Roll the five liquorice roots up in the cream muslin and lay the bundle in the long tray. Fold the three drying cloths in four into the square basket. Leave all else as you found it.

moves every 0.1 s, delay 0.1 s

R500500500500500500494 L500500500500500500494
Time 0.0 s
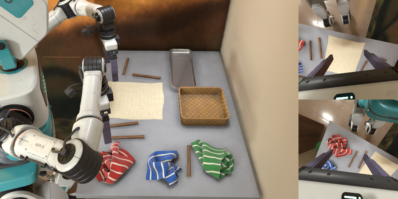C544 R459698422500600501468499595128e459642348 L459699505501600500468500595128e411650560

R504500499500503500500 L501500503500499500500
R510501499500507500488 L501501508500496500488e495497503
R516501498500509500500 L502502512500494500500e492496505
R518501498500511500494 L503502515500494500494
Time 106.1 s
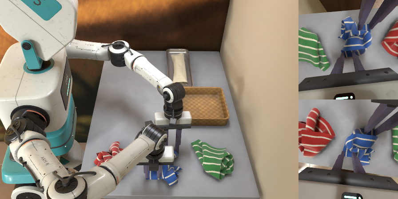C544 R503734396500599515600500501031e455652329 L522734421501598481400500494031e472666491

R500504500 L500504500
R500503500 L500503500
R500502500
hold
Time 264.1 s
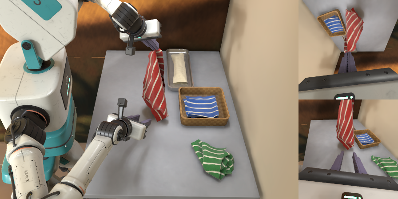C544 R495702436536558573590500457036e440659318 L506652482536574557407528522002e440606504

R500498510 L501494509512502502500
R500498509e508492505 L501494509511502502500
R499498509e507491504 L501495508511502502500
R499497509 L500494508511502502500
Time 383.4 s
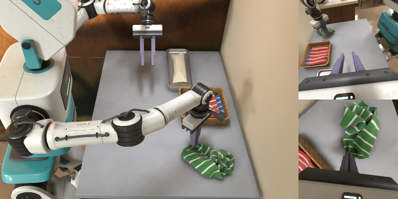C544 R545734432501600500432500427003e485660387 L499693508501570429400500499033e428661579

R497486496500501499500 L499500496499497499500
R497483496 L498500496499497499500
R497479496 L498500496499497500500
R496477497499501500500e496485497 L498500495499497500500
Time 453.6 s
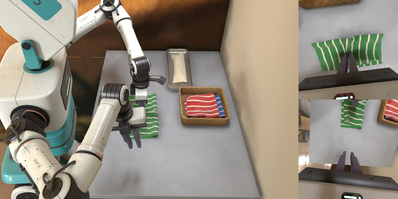C544 R488703407517598510598483499019e454649329 L492735473500600500503500400007e462639536

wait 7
L500501500500500500516
L500500500500500500530
hold
L500500500
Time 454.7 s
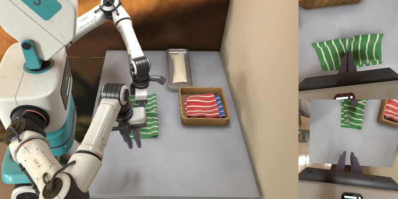C544 R488704407517598510598483499019e454649329 L492735473500600500503500400014e462639536

hold
hold
L500499500
hold
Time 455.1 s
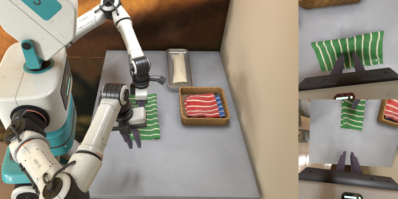C544 R488703407517598510598483499019e454649329 L492735473500600500503500400032e462639536

L500496500
L500493500500500500522
hold
L500498500
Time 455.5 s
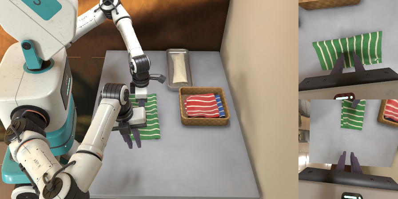C544 R488703407517598510598483499019e454649329 L492733473500600500503500400032e461638536

hold
L500500500
L500501500
hold
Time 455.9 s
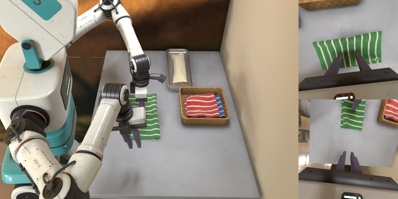C544 R488703407517598510598483499019e454649329 L492733473500600500503500400054e461638536

hold
hold
L500503501
L500506501
L500506500
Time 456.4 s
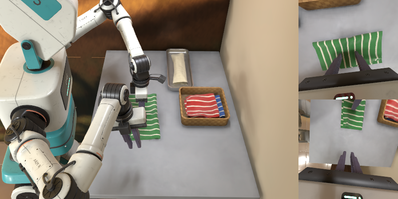C544 R488703407517598510598483499019e454649329 L492734474500600500503500400054e461638536

L500504500
L500502500
L500502500
hold
L500502500500500500495
hold
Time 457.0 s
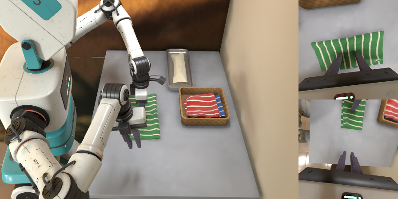C544 R488703407517598510598483499019e454649329 L492735474500600500503500400054e462639536

hold
hold
L500502500500500500496
hold
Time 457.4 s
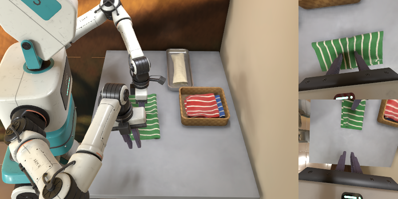C544 R488704407517598510598483499019e454649329 L492735474500600500503500400050e462639536

L500502500500500500495
hold
L500502500500500501496
hold
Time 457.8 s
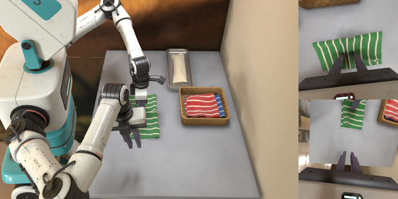C544 R488703407517598510598483499019e454649329 L492735474500600500503500400041e462639536

hold
hold
L500502501500500500496
hold
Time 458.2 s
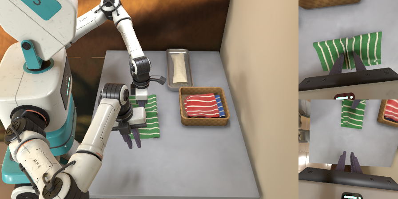C544 R488703407517598510598483499019e454649329 L492735474500600500503500400037e462639536

hold
hold
L500502500500500500496
hold
hold
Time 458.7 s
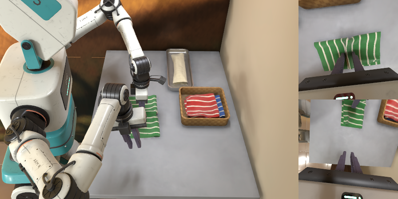C544 R488703407517598510598483499019e454649329 L492735474500600500503500400030e462639536

hold
L499502500500500500496
hold
hold
hold
